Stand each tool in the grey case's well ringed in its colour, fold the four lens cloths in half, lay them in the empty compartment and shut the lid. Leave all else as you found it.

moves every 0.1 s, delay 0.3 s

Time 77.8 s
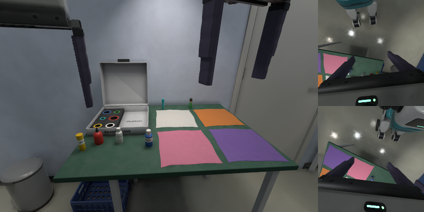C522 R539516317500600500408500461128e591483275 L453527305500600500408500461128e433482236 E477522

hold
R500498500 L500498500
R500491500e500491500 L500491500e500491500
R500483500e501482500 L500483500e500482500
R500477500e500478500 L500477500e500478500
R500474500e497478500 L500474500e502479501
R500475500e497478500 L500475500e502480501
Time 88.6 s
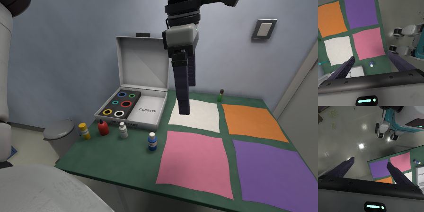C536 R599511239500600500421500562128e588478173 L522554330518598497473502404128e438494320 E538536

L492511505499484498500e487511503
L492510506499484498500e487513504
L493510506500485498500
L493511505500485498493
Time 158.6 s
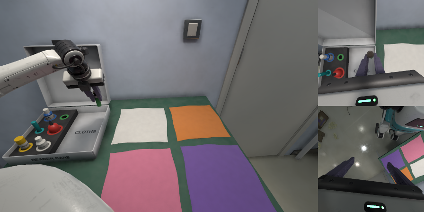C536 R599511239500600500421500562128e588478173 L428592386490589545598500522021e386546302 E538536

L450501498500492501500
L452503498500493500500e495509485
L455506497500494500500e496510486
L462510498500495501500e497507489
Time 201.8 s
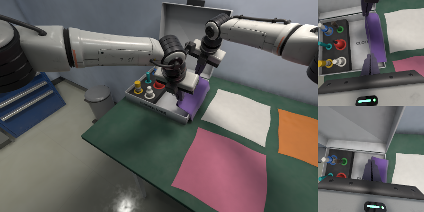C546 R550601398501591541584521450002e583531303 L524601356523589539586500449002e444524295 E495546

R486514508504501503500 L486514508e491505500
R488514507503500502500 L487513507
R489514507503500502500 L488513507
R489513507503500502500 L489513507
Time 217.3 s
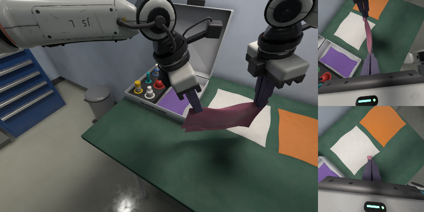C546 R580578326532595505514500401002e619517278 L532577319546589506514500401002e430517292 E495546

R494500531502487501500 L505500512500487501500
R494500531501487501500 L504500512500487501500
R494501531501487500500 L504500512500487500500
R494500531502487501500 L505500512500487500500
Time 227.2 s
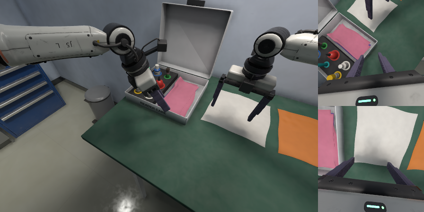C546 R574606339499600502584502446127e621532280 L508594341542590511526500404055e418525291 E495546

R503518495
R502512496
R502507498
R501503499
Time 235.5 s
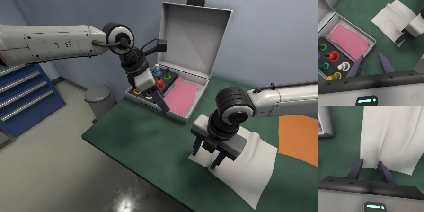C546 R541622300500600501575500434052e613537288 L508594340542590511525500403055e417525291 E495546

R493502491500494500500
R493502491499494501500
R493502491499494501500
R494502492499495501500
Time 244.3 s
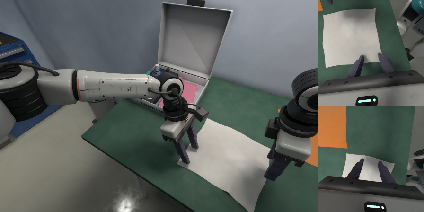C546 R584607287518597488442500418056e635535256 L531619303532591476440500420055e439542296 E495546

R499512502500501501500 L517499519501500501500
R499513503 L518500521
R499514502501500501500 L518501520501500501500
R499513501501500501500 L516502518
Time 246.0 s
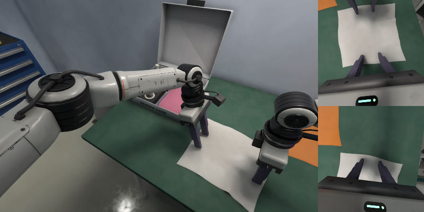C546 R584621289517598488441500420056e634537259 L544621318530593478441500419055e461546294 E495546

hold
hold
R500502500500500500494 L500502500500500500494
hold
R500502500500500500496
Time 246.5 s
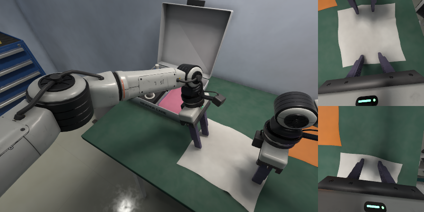C546 R584621289517598488441500420054e634537259 L544621318530593478441500419055e461546294 E495546

hold
L500502500500500500495
hold
L500502500500500501497
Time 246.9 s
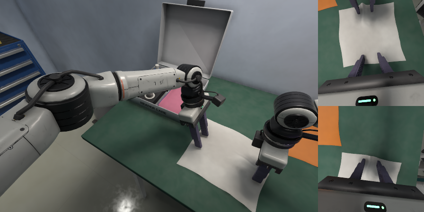C546 R583621289517598488440500420045e634537259 L544621318530593478441500419050e461546294 E495546

hold
R500502500500500500494 L500502500500500500494
hold
L499502500499500500497
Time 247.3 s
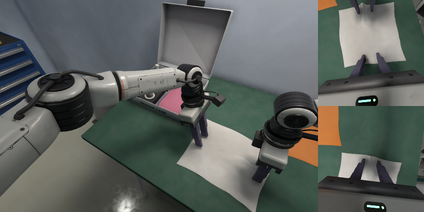C546 R583621289517598488441500420045e634537259 L544621318530593478441500419042e461545294 E495546

R500502500500500500494
R500502500500500500494 L500502500500500501497
hold
hold
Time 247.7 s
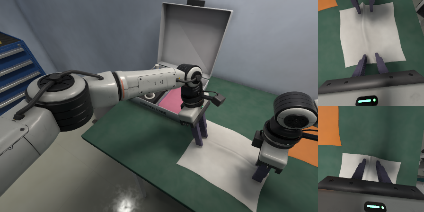C546 R583621289517598488440500420036e634537259 L544621318530593478441500419034e461546294 E495546

hold
R501502500500500501494 L499502500500500500494
hold
R500502500500500500494 L499502500499500500497
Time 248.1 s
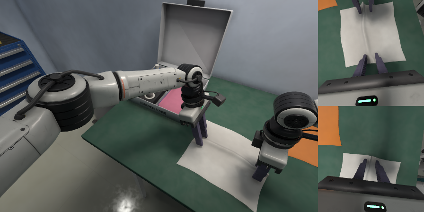C546 R583621289517598488440500420034e634537259 L544621318530593478441500419031e461545294 E495546

hold
L500502500500500501497
hold
R500502499499500500494 L500502499500500500494
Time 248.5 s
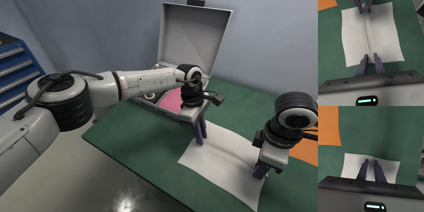C546 R583621289516598488440500420022e635537259 L544621318531593478441500419023e460546294 E495546

hold
R501502500500500500494 L499502499500500501496
hold
hold
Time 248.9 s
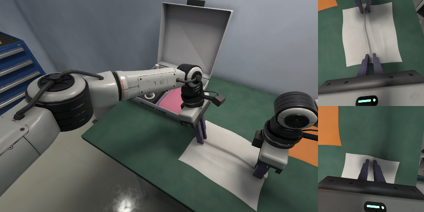C546 R583621289517598488440500420017e634537259 L544621318531593478441501419015e461545294 E495546

hold
R501502499500500500496 L499503500499501500497
L499503500499501500504
R501502499499500499497 L499502501500500501504
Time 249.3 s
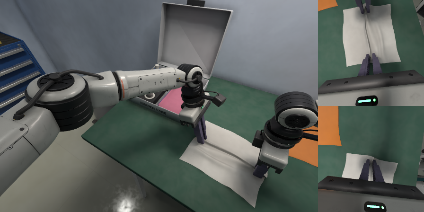C546 R583621289516598488440500420012e635537259 L544621318530593479441500419012e461545294 E495546

hold
R501502500 L499502501500500500504
R501502500500500500500 L499502501500500500500
R501502500500500500497
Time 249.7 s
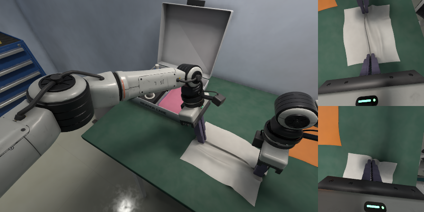C546 R583621289517598488441500420003e635537259 L544621318530593478441500419005e461546294 E495546

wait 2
R501500500500500500504 L499500500
R501498500 L499498500
R501493500 L500494501
R501489500 L500489501
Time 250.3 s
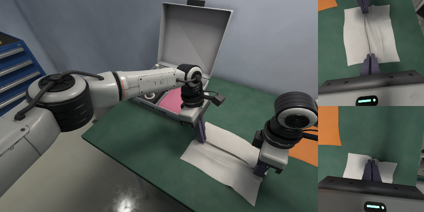C546 R583621289516598488441500420003e634537259 L544621318530593478441500419005e461546294 E495546

R500484499 L500484500
R500481499 L499481500
R500478499 L499478500
R500477500 L500476500
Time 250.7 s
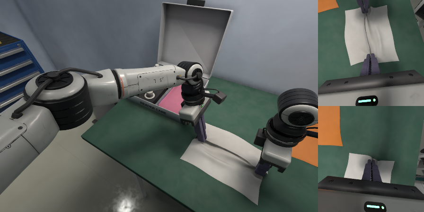C546 R583618289516598488441500420003e635537258 L544618318530593478441500419004e460544294 E495546

R501475500 L500475500
R501474500 L499474501
R501473499 L499473501
R500473500 L499473500
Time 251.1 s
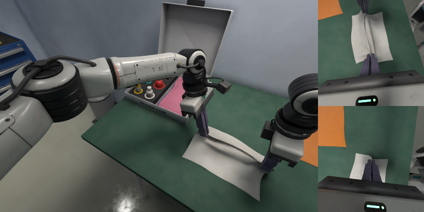C546 R583609289516598488441500420003e635535256 L544609318530593478441500419004e459539294 E495546

R500475501500499499500 L499474501
R501477503499498499500 L498477502500499500500
R501479507499497499500e497490506 L498479503500497500500
R500481510500496499500 L496481504500496500500e495486499
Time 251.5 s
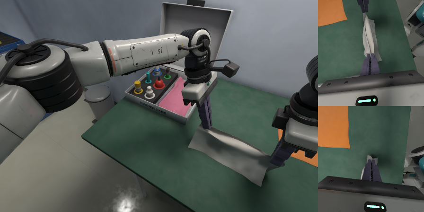C546 R584597289516598489441500420003e636533255 L544597318530593478441500419004e459533294 E495546

R500483513500495499500 L495483506500495500500
R501485514499494499500 L495485506500494500500
R501487514499495499500 L495487506499494499500
R500489512500496500500 L495489505499495499500
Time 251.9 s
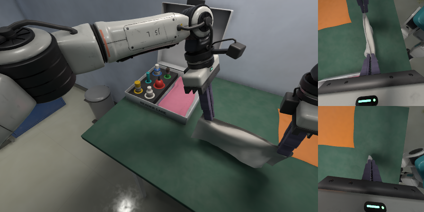C546 R584588291518598489444501417003e634529258 L543587319531593479444500417004e458527294 E495546

R500492508500496500500 L497492503500497500500
R501495505 L499495502
L499498501500499500500
hold
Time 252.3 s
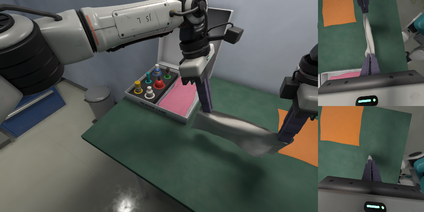C546 R584582297519598489450500413003e632526262 L541581322534592481451500413004e455524294 E495546

hold
hold
hold
hold
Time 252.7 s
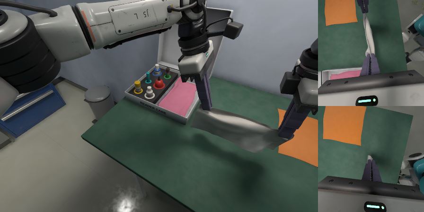C546 R584580299519598490452500412003e632526263 L540580322534592482453500412004e454523294 E495546

hold
hold
hold
hold
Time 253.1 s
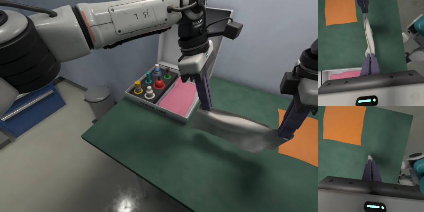C546 R584580298519598490452500412003e632526263 L540580322534592482453500412004e454524294 E495546

hold
hold
hold
hold
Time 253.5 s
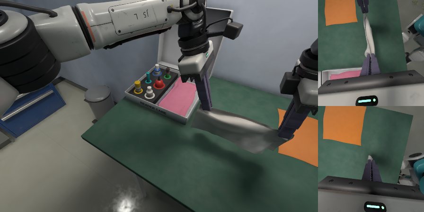C546 R584580298519598490452500412003e632526263 L540580322534592482453500412004e454524294 E495546

hold
hold
hold
hold
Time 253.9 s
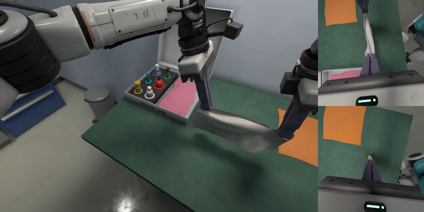C546 R584580298519598490452500412003e632526263 L540580322534592481453500412004e454524294 E495546

hold
hold
hold
hold
hold
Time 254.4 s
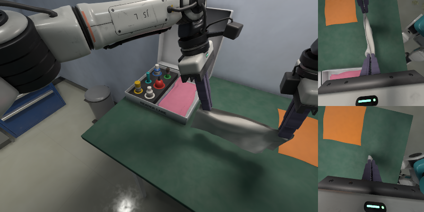C546 R584580298519598490452500412003e632526263 L540580322534592481453500412004e454524294 E495546

R500500502500498499500 L500500501500499500500
R500499506500496499500 L499499502500497500500
R500499512500494499500 L498499502500495500500
R501499516500492500500 L498499503500492500500
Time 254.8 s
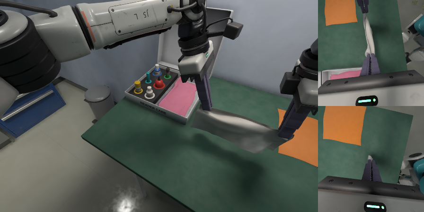C546 R584580299520598490452500412003e632526263 L540580322534592482453500412004e454524294 E495546

R501498521500490499500 L498498504500490500500
R500497524500489499500 L497497504500489499504
R500498525501488499500 L497498504500488499500
R500498525501488499500 L496498505500488499504
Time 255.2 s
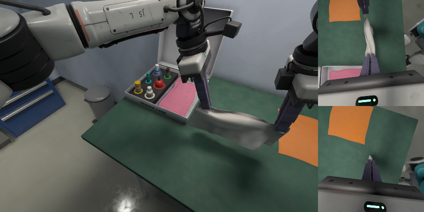C546 R584580304521597491462500408003e630525265 L539580323536592485462500408004e452523294 E495546

R500498525501488499500e492494510 L497498504500488499500
R500498525500488499500 L497498505500488499500
R500497524500488499500 L497498504500488500500
R500498524500488499500 L496497505500488500500
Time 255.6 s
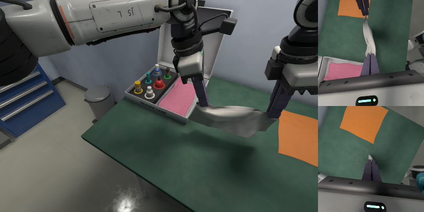C546 R584579315524597495479500402003e626524271 L538579325539592492479500402002e447521294 E495546

R501498525501488499500 L496497504499488499500
R500498525501488499500 L497498505499488499500
R499498525501487499500 L497498505500488500500
R499498525501487499500 L498499505500488500500
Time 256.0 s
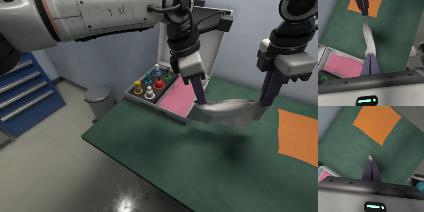C546 R584578326526597499497500400003e622522276 L537578327541591499497500400002e443518294 E495546

R497499525501488500500 L500499506500488499500
R495500525501488500500e490496509 L501499506500488499500
R494500525501488500500 L502500507501488500500
R493499525502487500500 L503500506501488500500
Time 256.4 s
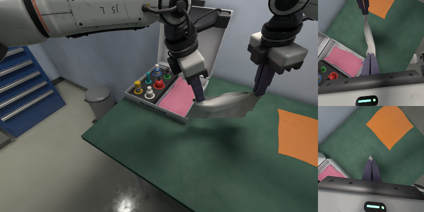C546 R584577337527596505516501401003e619522280 L536577330541591506516500401002e440516293 E495546

R493500525502487500500 L504500506500487500500
R493501524502488500500 L504501507500487500500
R492501525502488500500 L504501507500488500500
R492500525502487500500 L503500507500488499500
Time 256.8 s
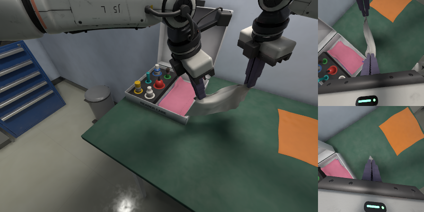C546 R581577348525596511534502406003e614521284 L537577332540591514534500406002e441513292 E495546

R492500525501487500500 L503500507501487499500
R493500525502488500500 L503500506501487500500e511489495
R493500525502488500500 L503500506500488500500e512490495
R492500525502487500500e489499507 L503500506500488500500
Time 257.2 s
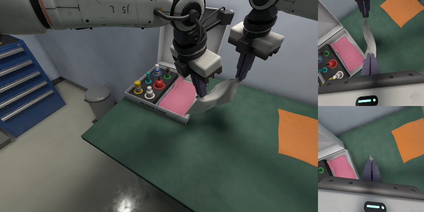C546 R578577359523596517551503414003e610521288 L538577335537590522551500414002e444510291 E495546

R492501525502487500500e489499507 L503500507500487500500
R492501524502488500500e488500508 L503501507500487500500
R493502523501488500500 L503501507501488500500
R492502523501488500500 L503502507501489500500
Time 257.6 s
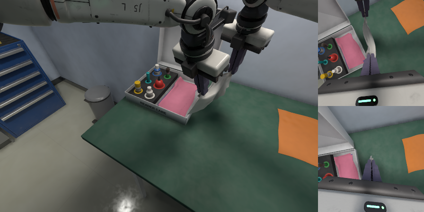C546 R575577370519595523567505425003e604521292 L540577338532590528566500425002e449506289 E495546

R492503521502490500500 L503504507500490499500
R493505519502491501500 L503505507500491499500
R494507516501492501500 L503507507500492500500
R494508513501494501500 L503509506500494501500
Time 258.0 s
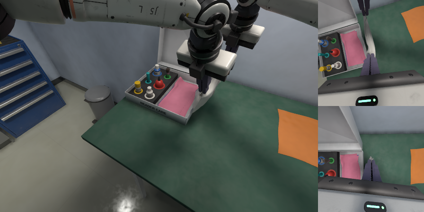C546 R571578380514595527579505439003e598522296 L541578341527590534579500438002e455505287 E495546

R496511509502496501500 L502511504500496500500
R498512506502497501500 L501513503500497500500
R499512502 L501513501
R499511501 L501511500
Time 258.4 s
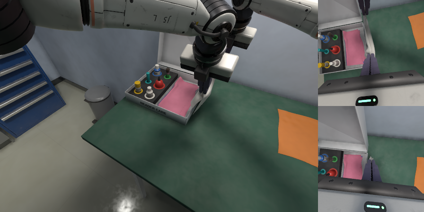C546 R569582386510595529585507447003e594525299 L542582344523590537585500447002e460506287 E495546

R500508500 L499508499
R500505500500500501500 L499505499
L500502500
R501501500
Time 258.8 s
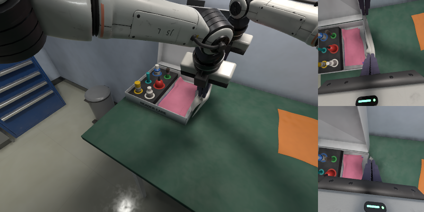C546 R568587387509595531586509449003e594528299 L543587345522590537586500449003e462509288 E495546

hold
hold
hold
hold
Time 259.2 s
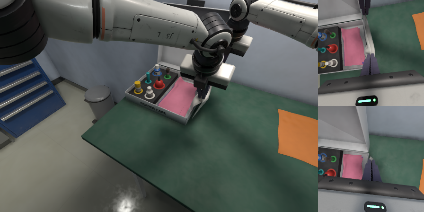C546 R568588387508595531585510449003e595528299 L543588345522590537586500449003e462509288 E495546

hold
hold
hold
hold
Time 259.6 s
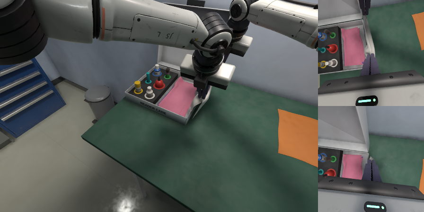C546 R568588387508595531585510449003e595528299 L543588345522590537586500449003e462509288 E495546

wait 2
R498500501 L498500501
R496500503501500500500 L495501502
R492501505 L492502504
R489503506502500501500 L489503506
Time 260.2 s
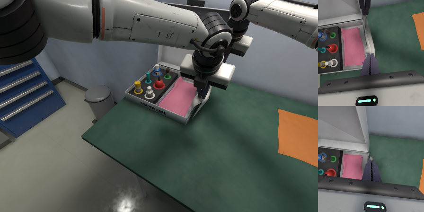C546 R568588387508595531585510449003e595528299 L543588345522590537586500449003e462509288 E495546

R487504508502500501500 L486504508
R485506509503500501500 L485506509
R483509510503500502500 L484509509
R483513510503500502500 L482512510
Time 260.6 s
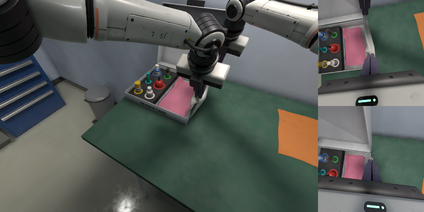C546 R565588389507594532585511449003e593529300 L539588346522590537586500449003e459509289 E495546

R483514511503500503500e488506506 L482515510501500499500
R483515511503500503500e489506504 L483515510
R484515509503500502500 L484515509501500500500
R485514509504500502500 L484514509
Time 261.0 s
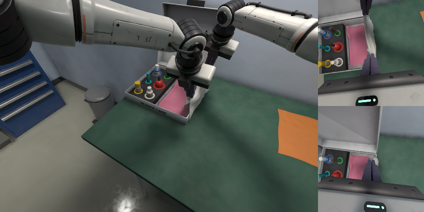C546 R558592393505593536585515449003e588532302 L532592351523590537586500449003e454511290 E495546

R486513509504500503500 L485513509501500500500
R486513508503501503500 L486513508
R486512508503500503500 L487513507
R487512508504500502500 L487512508500499499500
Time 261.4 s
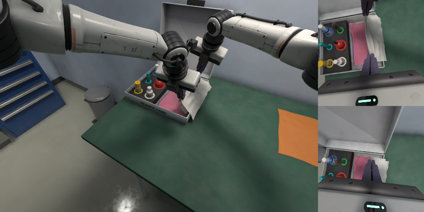C546 R551599397502592540584520450003e583535303 L525598355523589539586500449002e449514292 E495546

R488511508504501502500 L487512508
R487511507503501502500 L487511507501500500500
R488511507503500502500 L487510507
R489510507503500502500 L489511506
